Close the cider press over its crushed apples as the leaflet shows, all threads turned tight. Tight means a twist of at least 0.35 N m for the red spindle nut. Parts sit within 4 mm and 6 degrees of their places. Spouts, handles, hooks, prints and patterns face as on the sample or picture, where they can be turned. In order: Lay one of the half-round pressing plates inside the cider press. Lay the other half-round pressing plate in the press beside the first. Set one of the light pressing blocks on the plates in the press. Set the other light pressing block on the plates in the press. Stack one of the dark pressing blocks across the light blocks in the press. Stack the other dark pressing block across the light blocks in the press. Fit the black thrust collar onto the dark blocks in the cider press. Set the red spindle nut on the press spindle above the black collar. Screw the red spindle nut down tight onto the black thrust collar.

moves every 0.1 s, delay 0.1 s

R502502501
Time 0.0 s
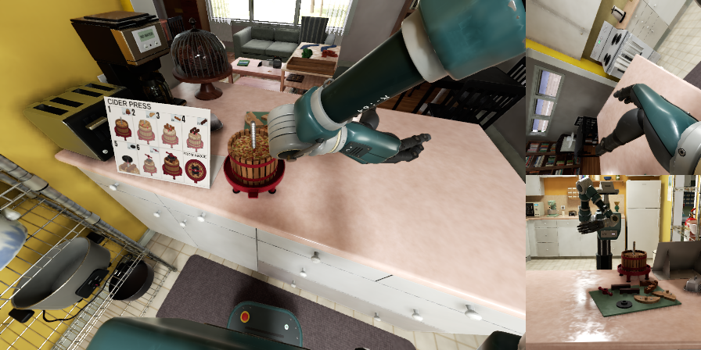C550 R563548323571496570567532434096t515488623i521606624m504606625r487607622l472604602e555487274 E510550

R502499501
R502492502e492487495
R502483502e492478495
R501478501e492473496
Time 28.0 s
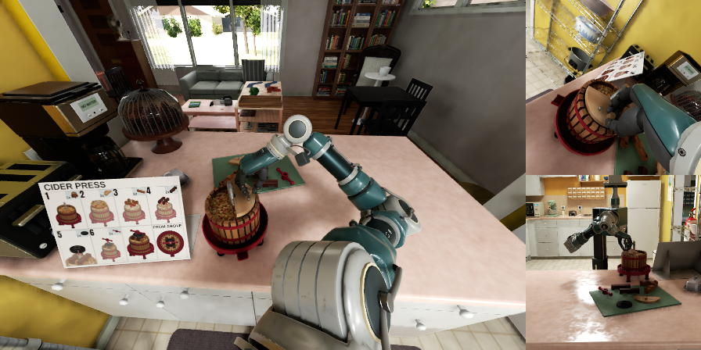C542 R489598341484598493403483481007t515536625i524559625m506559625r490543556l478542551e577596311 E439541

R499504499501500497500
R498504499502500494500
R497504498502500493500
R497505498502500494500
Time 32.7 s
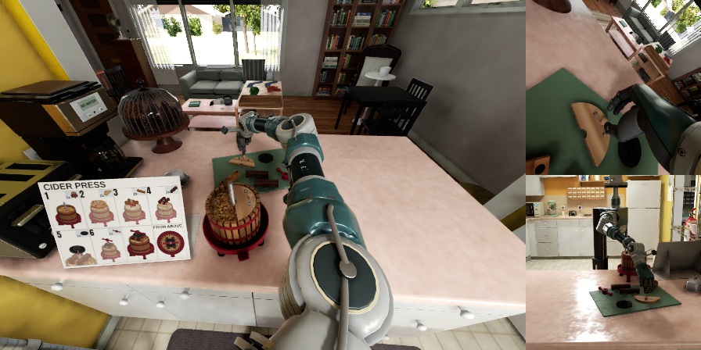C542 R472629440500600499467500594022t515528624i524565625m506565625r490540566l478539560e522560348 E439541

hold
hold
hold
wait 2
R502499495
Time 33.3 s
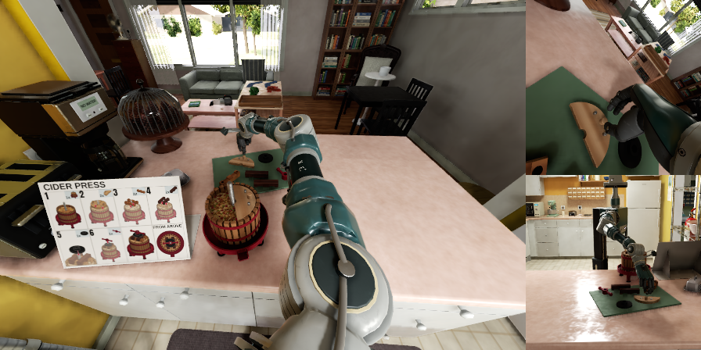C542 R472630441500600500467500594022t515528624i524565625m506565625r490540566l478539560e521560348 E439541

hold
hold
hold
R502506498500501500500
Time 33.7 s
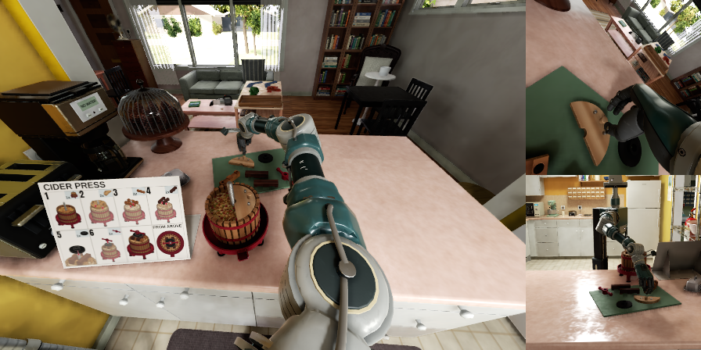C542 R472629440500600500467500594022t515528624i524565625m506565625r490540566l478539560e522560348 E439541

R503513498
R503518498
R503518498501501500500t500502500i500499500m500498500
R502515498t500505500i500497500m500496500
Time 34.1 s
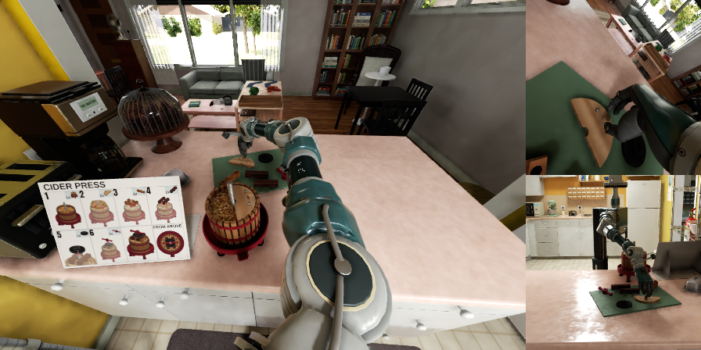C542 R473635441500600500468500595022t515528624i524565625m506565625r490540566l478539560e521562348 E439541

R502512497
R501507497500500500500t500504500i500497500m500496500
Rt500504500i500497500m500496500
Rt500504500i500497500m500496500
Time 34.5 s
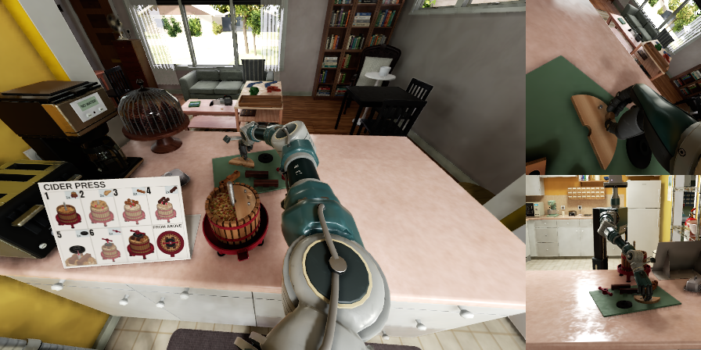C542 R473639441500600500469500595013t515533624i524562625m506560625r490540566l478539560e520565348 E439541

R500501497t500504500i500496500m500496500
Rt500501500i500501500m500496500
R500500497m500496500
R500496497t501504499i499498500m500500499
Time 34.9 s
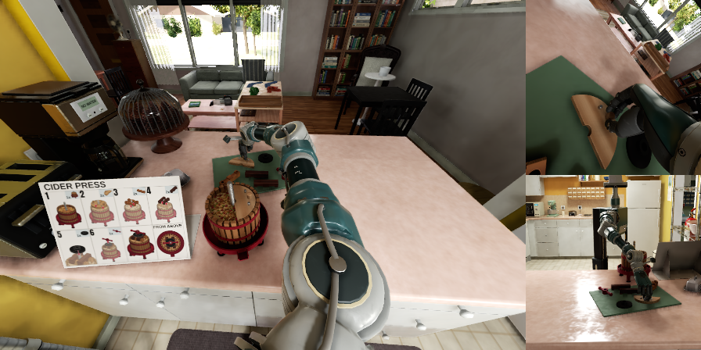C542 R473639441500600500469500595009t515534625i524561625m506556625r490540566l478539560e519565348 E439541

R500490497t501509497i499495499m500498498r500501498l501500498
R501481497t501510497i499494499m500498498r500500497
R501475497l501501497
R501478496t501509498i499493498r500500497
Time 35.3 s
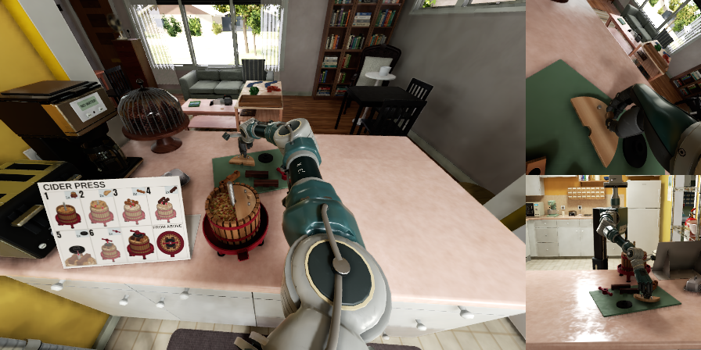C542 R473634440500600500469500595007t515536624i524561626m506555624r490540564l479539558e521563347 E439541

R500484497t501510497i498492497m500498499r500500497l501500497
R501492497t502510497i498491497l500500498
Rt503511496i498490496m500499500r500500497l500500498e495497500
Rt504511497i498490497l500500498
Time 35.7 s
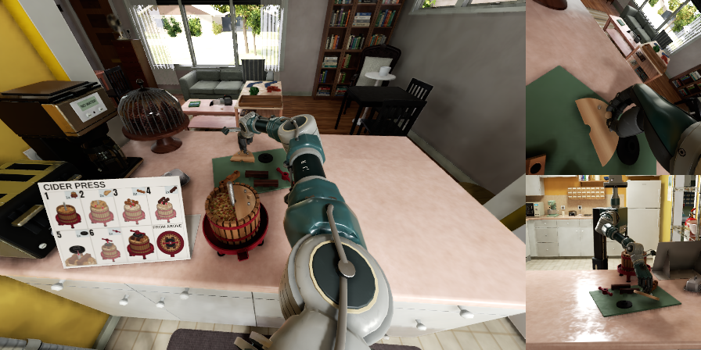C542 R473629440500600500468500595004t513538624i524561626m506552623r490540561l479540555e523560348 E439541

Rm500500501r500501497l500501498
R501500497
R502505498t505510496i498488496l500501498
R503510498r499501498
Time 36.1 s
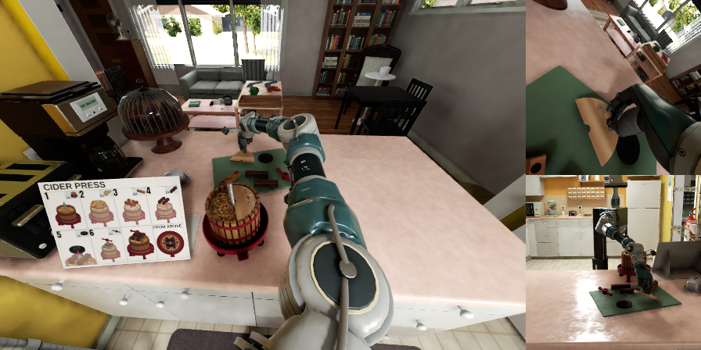C542 R473629440500600500468500595003t513539624i524562626m506552623r490541558l479541553e523560348 E439541

R503514498
R503514498t505510497i498489496m500498499l500501499
R503514498t501508498i499495499r500502499
R502512498i500499500
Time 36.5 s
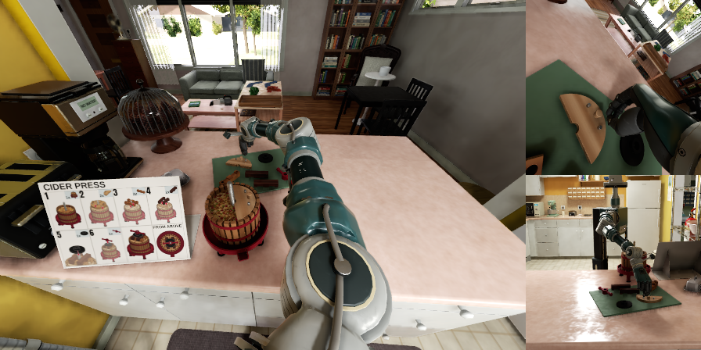C542 R474635441500600500468500595000t516544622i523553623m506552624r490542556l478541551e522562348 E439541

R502509497t499494503i501503502m500501502r500498510l501497509
R501507497t499498502i501498501m500498501
R501504497m500498501
Rt500502500i500495500l500500502
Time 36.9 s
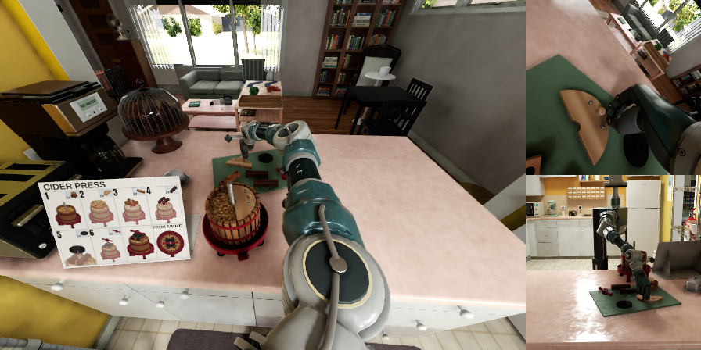C542 R475639441500600500468500595000t515541624i524555625m506552625r490540565l479539559e521565348 E439541

Rt500503499i499498499
Rt501509497i499497498m500496498r500501498l500501498
Rt501512496i499495498m500494497r500500497l501500497
Rt500504499i500499500m500498499l501501497
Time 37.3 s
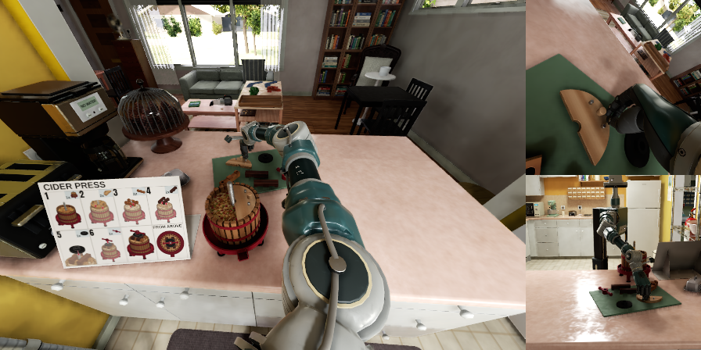C542 R475639441500600500468500595000t515543624i524552625m506551625r490540565l478539559e520565348 E439541

R500496497m500498499r500500497l501500497
R500492497t500502499m500499499
R501488497t500497500i500503500m500503500r500501500l501500500
R500489496t500490500i500509500m500510500r500500502l500500502
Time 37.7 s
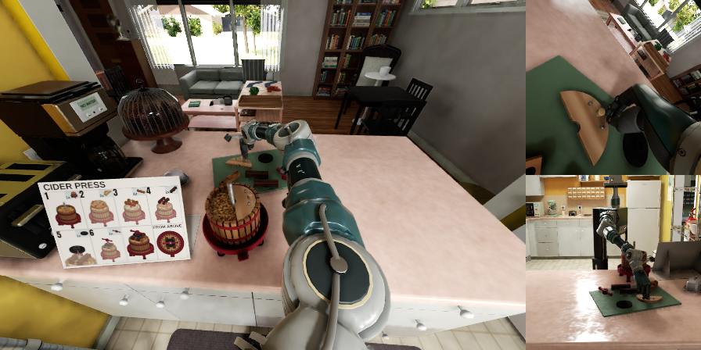C542 R475637441500600500469500595000t516543624i524553625m506551625r490540562l479539556e521564348 E439541

R496491495500502500500t499486500i501513500m500514500l500500503
R493495494500504500500i500510500r500500502
R489495493500505500500r500500502l500500502
R488496492500505500500r500500502
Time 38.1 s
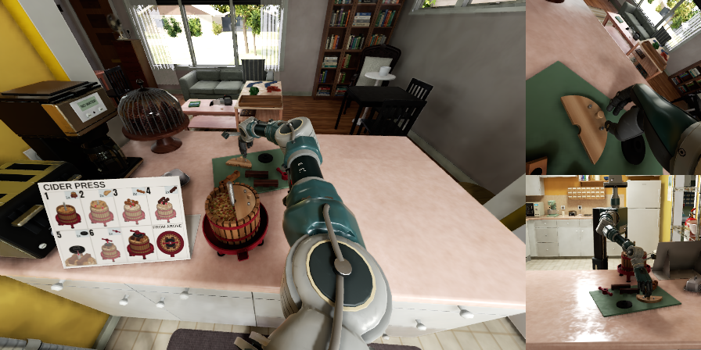C542 R473634440500600500472500596019t515530624i524564625m506564625r490540564l479539558e522562348 E439541

R490496492500505500500
R494497494
R498498496
R500499497500501500500
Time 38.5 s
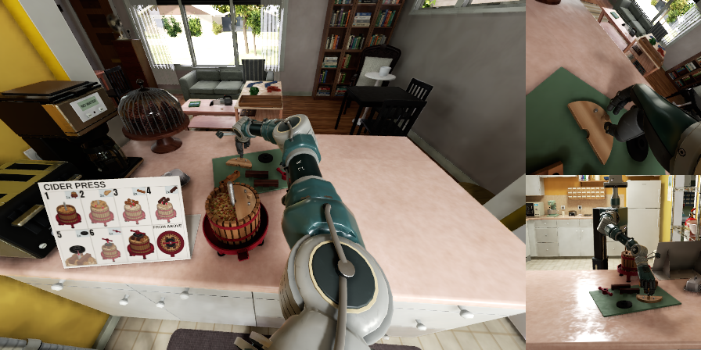C542 R469632438500600500477500597022t515529624i524565625m507565625r490540566l479539559e520561348 E439541

hold
hold
R500505498
R499511498t500502500i500498500m500498500
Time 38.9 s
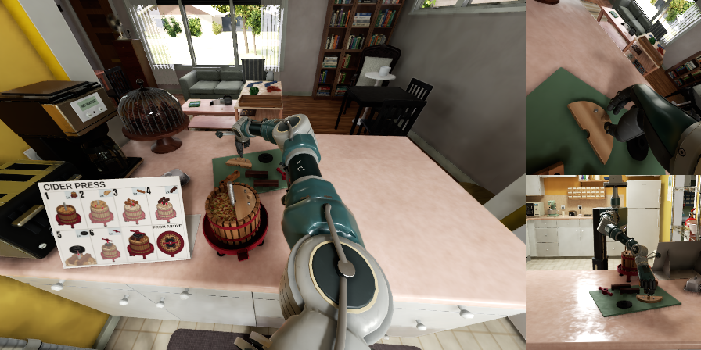C542 R469633438500600500478500598022t515529624i524565625m507565625r490540566l479539559e520560348 E439541

R500515498501501500500t500504500i500496500m500495500
R500514497i500495500
R501508497t500503500i500495500m500495500
R501502497500500500500t500503500i500495500m500495500
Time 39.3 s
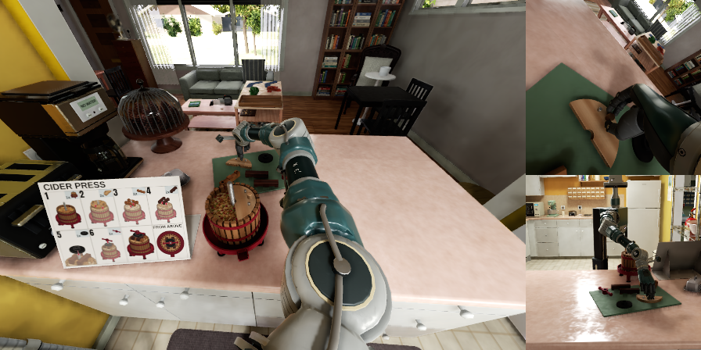C542 R469638438500600500479500598014t515532624i524561625m507561625r490540566l479539559e518563348 E439541

Ri500495500m500495500
Rt500498500i500495500m499500500
Rt500499500i500498500m500499500
Rt501506499i499499499m500497499
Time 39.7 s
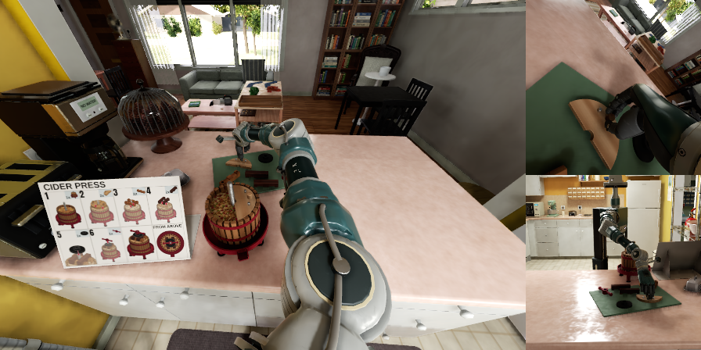C542 R469638438500600500479500598011t515531624i524556626m506558626r490540566l479539559e518563348 E439541

Rt501512497i499498498m500495498r500500497l500500497
R500495497t501509498i499498499m500496498
R500488497t501509498i499497499m500495498r500500497l501500497
R501480497i499496499r500500497l501501498
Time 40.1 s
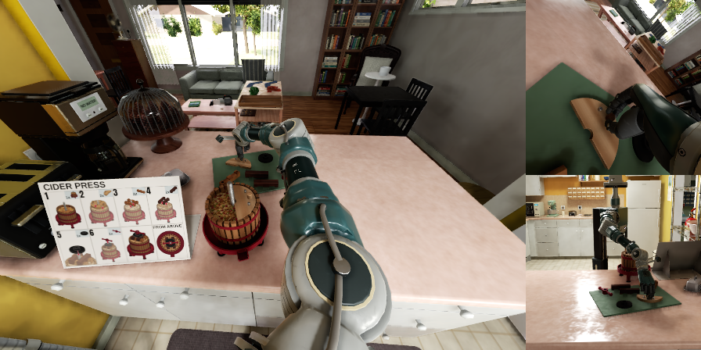C542 R469637438500600500479500598009t515534624i524557625m506558625r490540563l478539557e518563348 E439541

R501477497l501501498
R500479497t500509497r500500497l500500498
R500485497t500511496i499495498m499494497r500500497l500500498e499493499
R500492498t500512496l500500498e497494499
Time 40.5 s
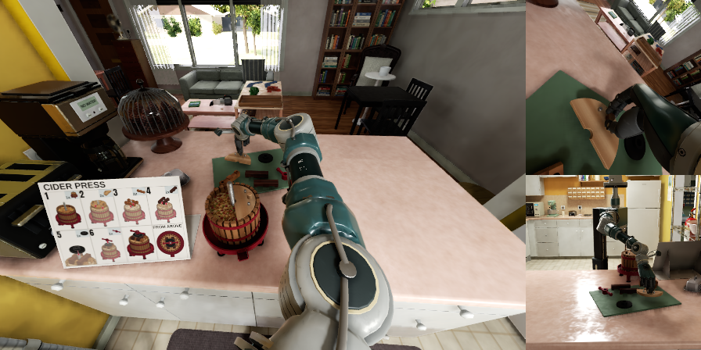C542 R469629438500600500479500598009t515534624i524557625m507558625r490540560l479540554e521560348 E439541

R500496498r500501497l500501498
Rl500501498
hold
R501499496
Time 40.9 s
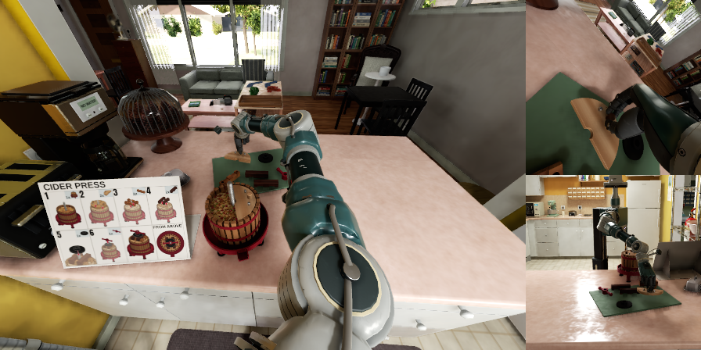C542 R469628438500600500478500598008t515534624i524556625m506557625r490541557l478541552e521558348 E439541

R501493493500498500500r500501499l500501499
R500486489500495500500
R499480482500491500500
R498478475500487500500r499502499
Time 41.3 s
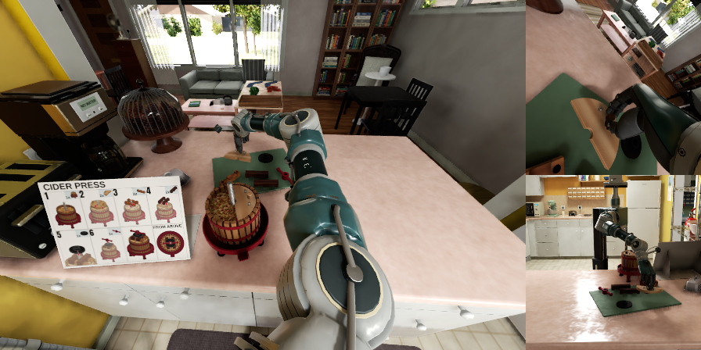C542 R469624436500600500474500597008t515534624i524556625m506557625r490542556l478542551e524557347 E439541

R497478469499483500500
R496478467499481500500
R496479466499480500500
R495478466500480500500
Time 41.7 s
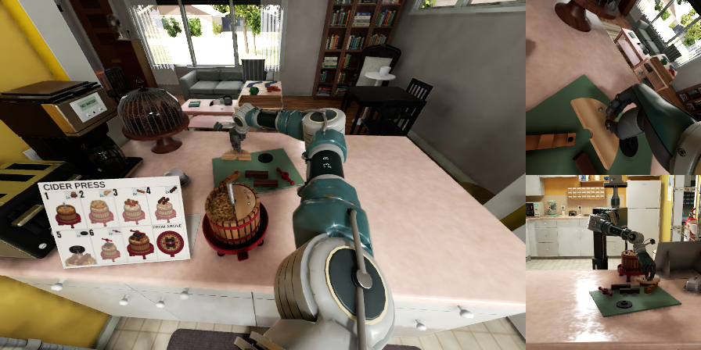C542 R467615425500600500452500588008t515534624i524556625m506557625r490543555l478542551e537555345 E439541

R495478466499480501500
R496479466499480501500
R496479466499480500500
R496478466499481500500
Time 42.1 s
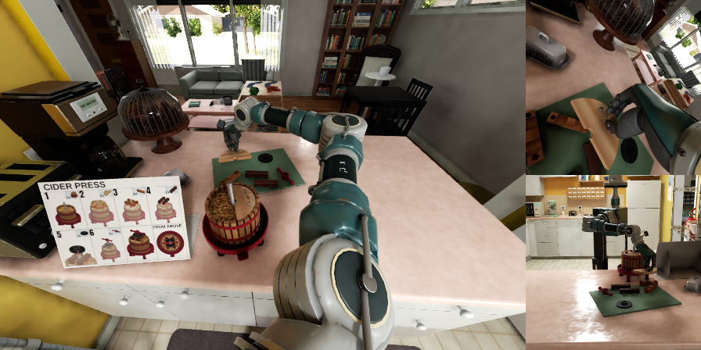C542 R465606412500600500430499571008t515534624i524556625m506557625r490543555l478542551e547557342 E439541

R495478466499481500500
R496479466499480500500
R496479466499480500500
R496478467499480500500
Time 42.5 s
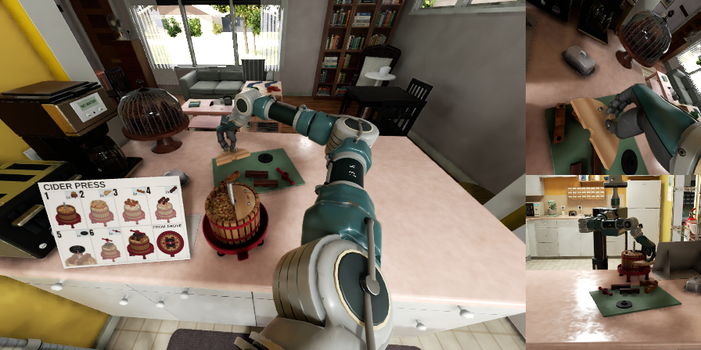C542 R464597399500600500413500549008t515534624i524556625m506557625r490543555l478542551e552558340 E439541

R496478467499480500500
R496478467500481500500
R496479466500481500500
R496478466499480500500
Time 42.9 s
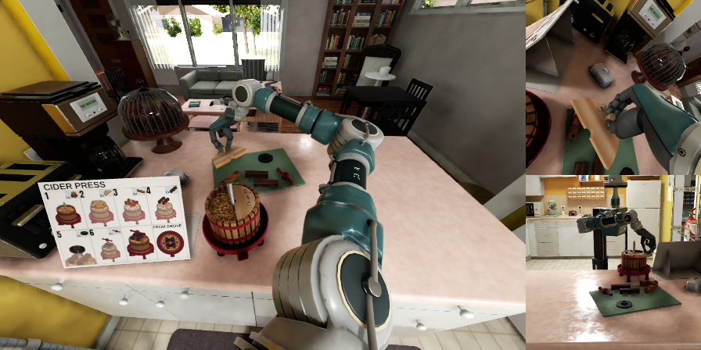C542 R462589386500600501403500523008t515534624i524556625m506557625r490543555l478542551e554559340 E439541

R496478466499480500500
R496479467499481500500
R496482466499481500500t499512496i499496499
R496483465499480500500
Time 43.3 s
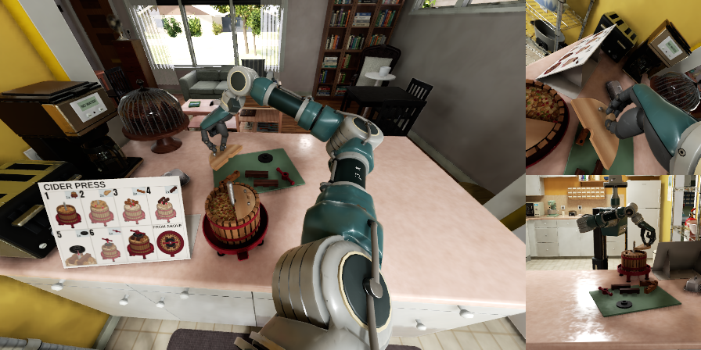C542 R460580372500600500400500496008t515534624i524556625m506557625r490543555l478542551e553558340 E439541

R496486464499480500500
R496488463500480500500
R497492462500481500500
R498494462499481500500
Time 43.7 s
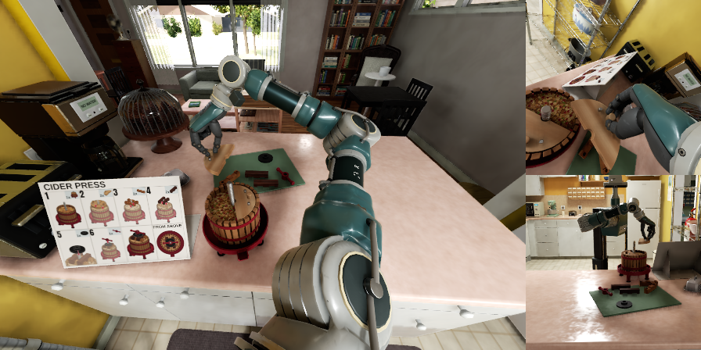C542 R459575358500600500405500468008t514534624i523556625m506558625r490543555l478542551e551556341 E439541

R498497461499481500500
R497499461499480500500e494493501
R497500460500480500500e494491501
R498501462500481500500
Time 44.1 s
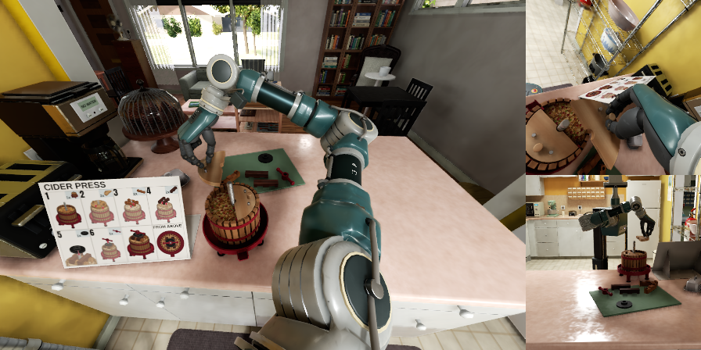C542 R457574343500600500418500443008t514534624i523556625m506558625r490543555l478542551e550555341 E439541

R501509467500484500500
R503518476499488500500
R505526487499494500500
R507531495
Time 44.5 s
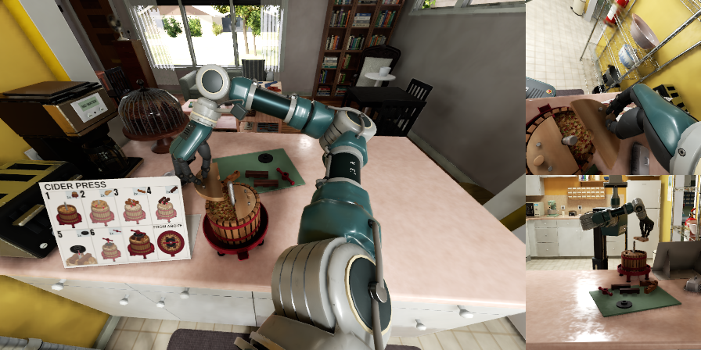C542 R458578332500600500431500427008t514534624i523556625m506558625r490543555l478542551e549554342 E439541

R508534500
R508534500500500500500
R506527500
R504520499
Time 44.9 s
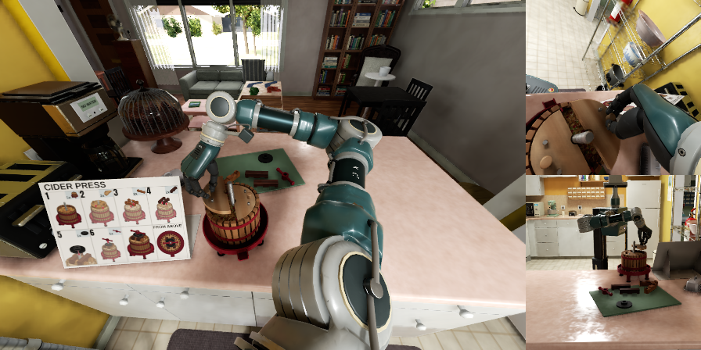C542 R460592332500600499432500427008t514534624i523556625m506558625r490543555l478542551e553558340 E439541

R502510499
R501504499
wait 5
R500500499
hold
hold
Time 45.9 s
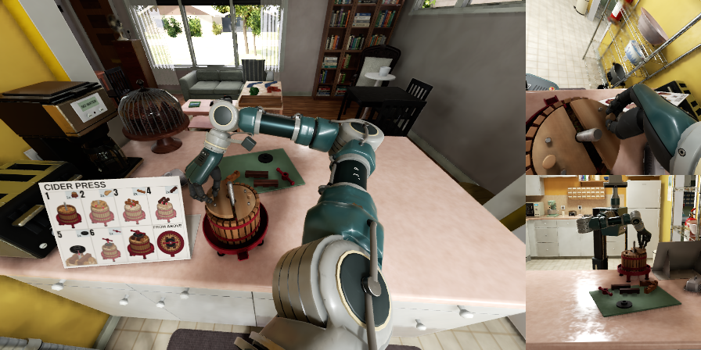C542 R461595332500600499431500427008t514534624i523556625m506558625r490543555l478542551e554559340 E439541

hold
R501502498501501496500
R501503498502503492500
R500503498502503490500
R500503498502503491500
